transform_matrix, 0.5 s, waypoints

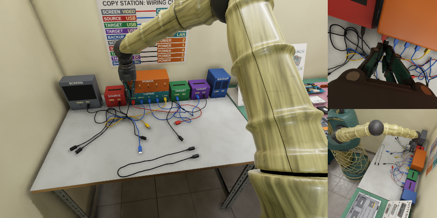R 868 -84 932, 5 -1 -100, -18 -98 0, 11. Base. Head -18 40. Camera 131 -27 1413, 73 -24 -64, -31 -95 0
matrix: 0.981 -0.184 0.053 0.868 -0.184 -0.983 -0.015 -0.084 0.055 0.005 -0.998 0.932; gripper: 0.011
base: 0.000 0.000 0.000
head: -0.320 0.699

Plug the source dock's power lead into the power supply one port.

matrix: 0.982 -0.176 0.067 0.880 -0.176 -0.984 -0.010 -0.087 0.068 -0.002 -0.998 0.932; gripper: 0.005
